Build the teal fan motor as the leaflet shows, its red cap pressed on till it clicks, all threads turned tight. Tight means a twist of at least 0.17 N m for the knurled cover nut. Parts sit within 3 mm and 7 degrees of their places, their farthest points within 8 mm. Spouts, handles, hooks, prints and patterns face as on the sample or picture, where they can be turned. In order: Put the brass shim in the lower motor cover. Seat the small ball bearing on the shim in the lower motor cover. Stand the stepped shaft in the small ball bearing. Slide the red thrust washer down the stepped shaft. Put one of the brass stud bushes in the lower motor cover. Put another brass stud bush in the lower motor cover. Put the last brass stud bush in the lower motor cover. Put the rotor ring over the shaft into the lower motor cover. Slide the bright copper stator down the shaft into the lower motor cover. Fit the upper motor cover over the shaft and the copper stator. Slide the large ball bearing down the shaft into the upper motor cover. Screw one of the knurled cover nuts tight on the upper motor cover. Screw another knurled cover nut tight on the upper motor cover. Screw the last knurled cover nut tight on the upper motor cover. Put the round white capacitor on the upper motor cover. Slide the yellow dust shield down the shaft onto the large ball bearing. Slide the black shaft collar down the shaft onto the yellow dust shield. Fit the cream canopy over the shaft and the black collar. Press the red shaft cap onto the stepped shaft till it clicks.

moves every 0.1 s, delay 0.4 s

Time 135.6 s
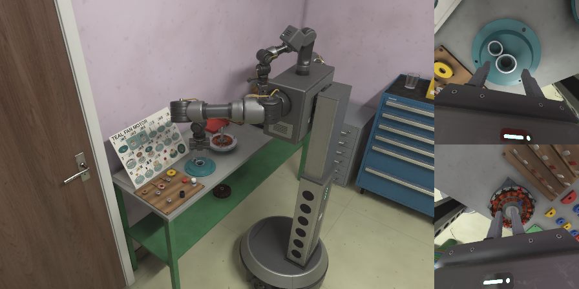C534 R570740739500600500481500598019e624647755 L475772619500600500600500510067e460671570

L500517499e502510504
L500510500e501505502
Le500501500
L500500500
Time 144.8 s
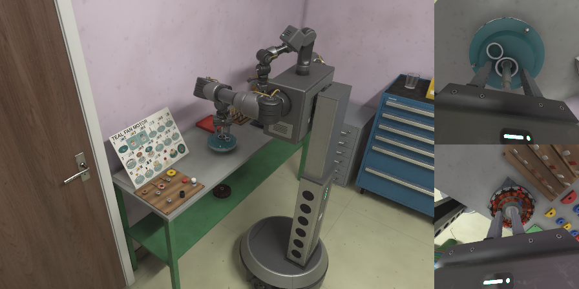C534 R570740739500600500481500598019e624647755 L507763670500600501400500490063e484666621

L472499466500515500500
L468506461499516499500
L466508459499517499500
L467510458500517500500
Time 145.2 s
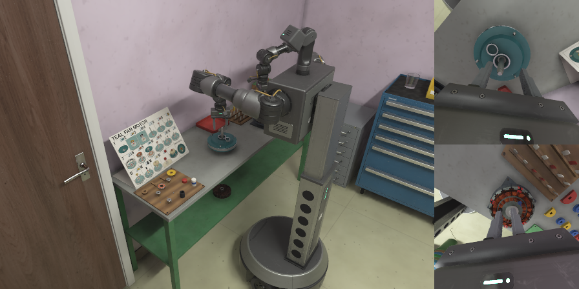C534 R571740739500600500481500598019e624647755 L503749665500600501400500497057e480655616

L467510458500517500500e481500459
L467509459500516500500e485498461
L467509459500516500500
L467509459500517500500
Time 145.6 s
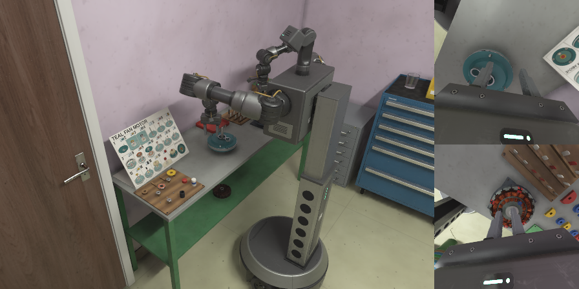C534 R570740739500600500481500598019e624647755 L489752648501600501402501521057e470653601

L467509459500517501500
L467509459500517501500
L467509460500517500500e494507459
L467509460500516500500e496511459
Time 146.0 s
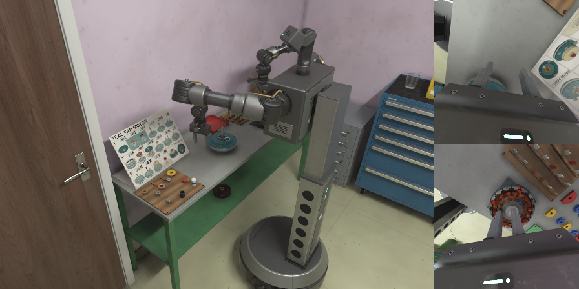C534 R570740739500600500481500598019e624647755 L475756631501600501410501544057e463653582

L466510458500517501500e498514458
L466509458500517501500
L467509459500517500500
L468509460500517500500e503510470
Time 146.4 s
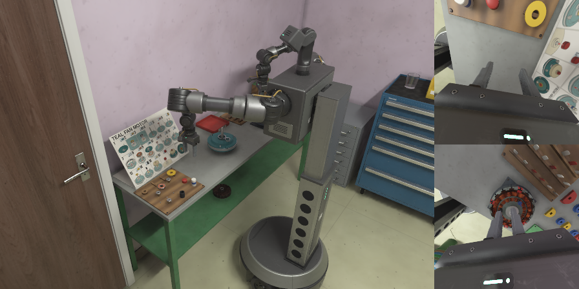C534 R570740739500600500481500598019e624647755 L461760613501600501424500565057e459655565

L467509459500517501500e503509470
Re500501500 L467509459500517501500e504510474
L468510460500516500500e503512479
L472513466500514500500
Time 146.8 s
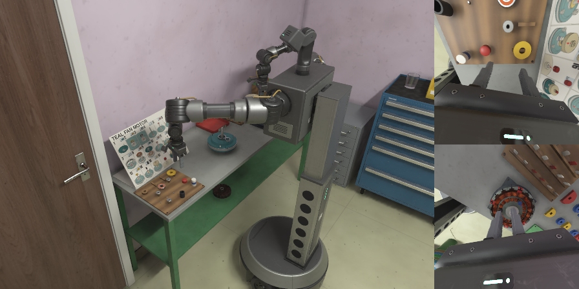C534 R570740739500600500481500598019e624647755 L446764595501600501443500582057e459659548

L478516474500512501500
L488517485500507501500
L495516493
L499510499
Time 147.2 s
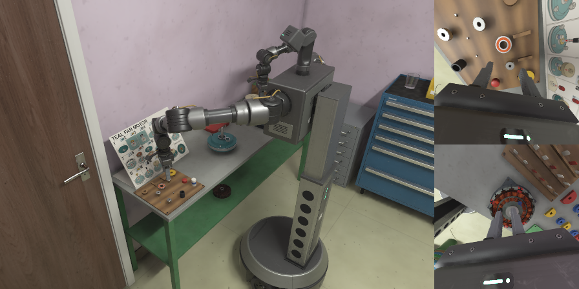C534 R570740739500600500481500598019e624648755 L432769578501600501464500593057e461664537

hold
hold
hold
hold
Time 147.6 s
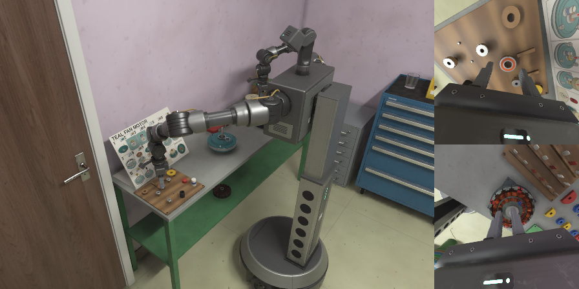C534 R570740739500600500481500598019e624648755 L428776572501600501472500596057e461668536

L500505501499501500500
L499510501
L499512501
L499510501
L500506501
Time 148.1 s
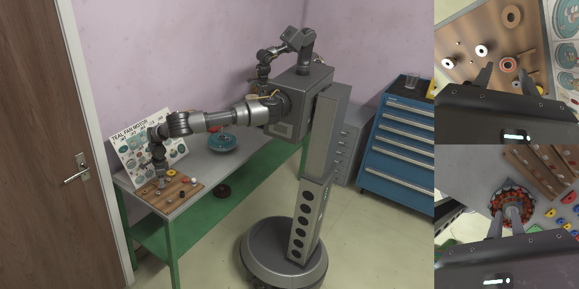C534 R570740739500600500481500598019e624648755 L428776572500600501472500596057e461669536

hold
hold
L500500500500500500478
hold
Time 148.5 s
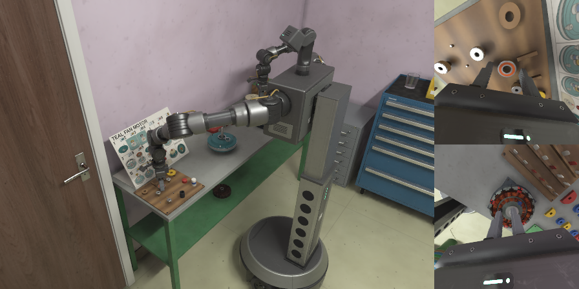C534 R570740739500600500481500598019e624648755 L427781572500600500473500596057e461672539

hold
hold
hold
hold
L501500500500500500493
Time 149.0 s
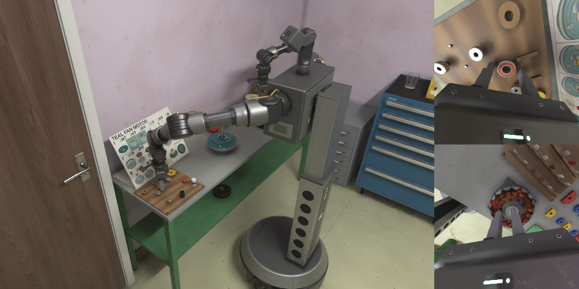C534 R570740739500600500481500598019e624648755 L427781573500600500473500596040e461672539

L501500500500500500504
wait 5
L500492500
L501483501
L505472506500502500500
L511467511500504500500
L518471520500509500500e499479501
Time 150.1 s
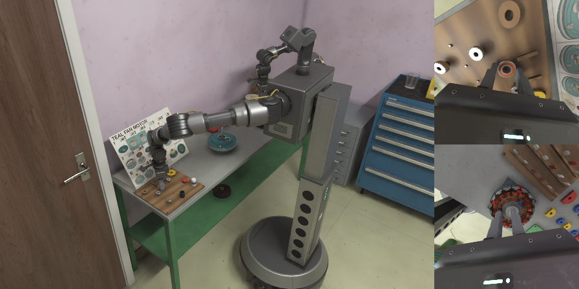C534 R570740739500600500481500598019e624648755 L427781573500600500473500596039e461672539

L525480527500515500500
L529486532499518500500
L532490535500518500500
L533491537500519499500
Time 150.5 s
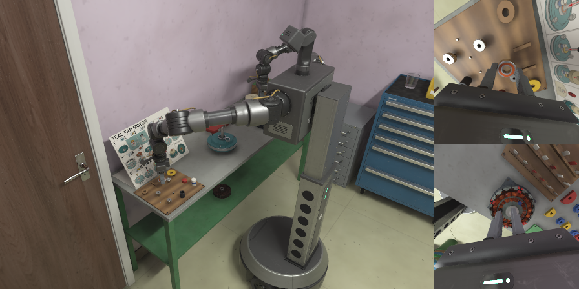C534 R570740739500600500481500598019e624648755 L430771575500600500476500597039e461666536

L534490537500519499500
L534490538500518500500e497491529
L533491537500518500500e499492534
L533491537500518500500e500491536
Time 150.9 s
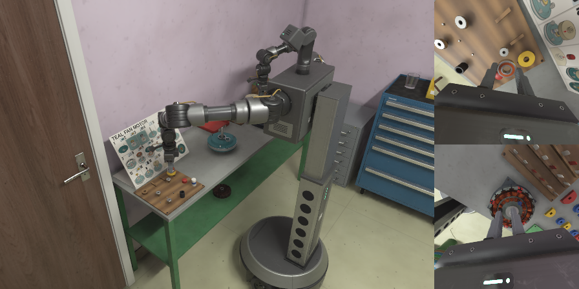C534 R570740739500600500481500598019e624647755 L443763590500600500503500600039e460660543

L533490536500518499500
L533490537500518499500
L534492536500518500500
L534490537501519500500
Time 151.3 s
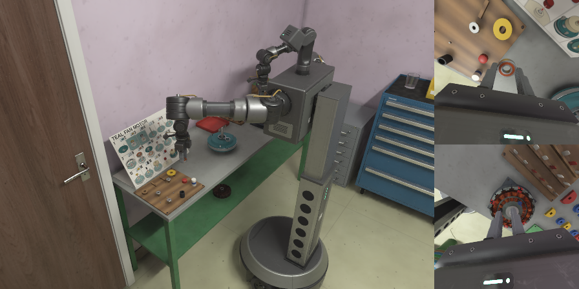C534 R570740739500600500481500598019e624648755 L456760605499600499528501596039e459657554

L534490537500519499500
L533490537500518499500
L533490537500518500500e514492543
L534490537500518500500e516490542
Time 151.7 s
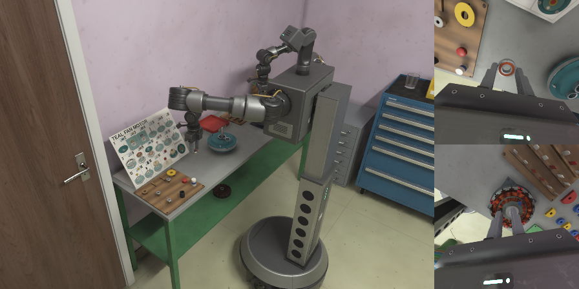C534 R570740739500600500481500598019e624647755 L470756620500600499552501585039e460655570

L533491537500518500500e519491542
L534491537501519500500
L533491536501518500500
L531491534500517500500
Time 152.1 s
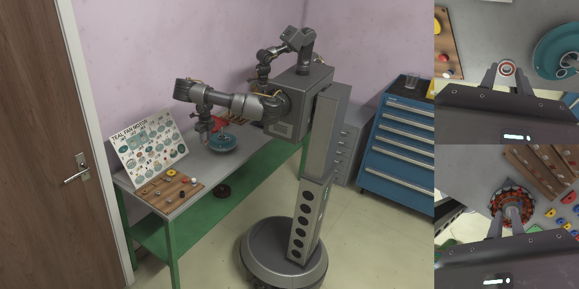C534 R570740739500600500481500598019e624647755 L484752636500600499574500567039e465652588

L528491531500516500500
L522493524500512500500
L514496515500507499500
L506498507
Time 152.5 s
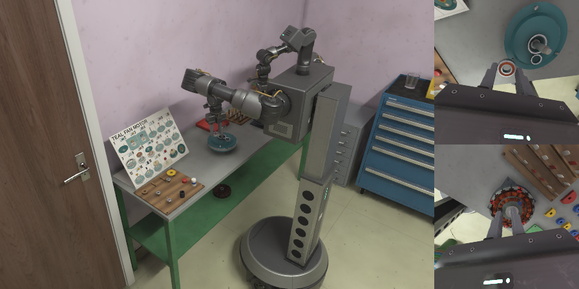C534 R570740739500600500481500598019e624647755 L500747654500600500591500542039e476648609

L501499501501501500500
hold
L500500499500500500500
L500500501
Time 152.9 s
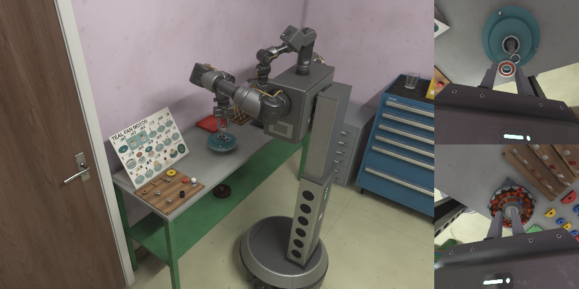C534 R571740739500600500481500598019e624647755 L508745663500600499596500528039e481647616

L498501507
L495502512
L494503515
L495503515
